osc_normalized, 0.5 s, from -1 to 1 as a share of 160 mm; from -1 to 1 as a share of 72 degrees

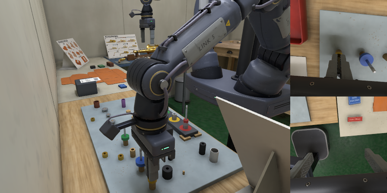R 276 -417 1086, 0 0 -100, 0 -100 0, 110. L 615 292 861, 0 0 -100, 1 -100 0, 5. Base. Camera 756 577 1174, -39 -85 -37, -90 43 -3

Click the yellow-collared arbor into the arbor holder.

[0.000, 0.000, 0.000, 0.000, 0.000, 0.000, -1.00, -0.067, -0.073, 0.402, 0.000, 0.000, 0.000, 1.00, 0.000, 0.000, 0.000]
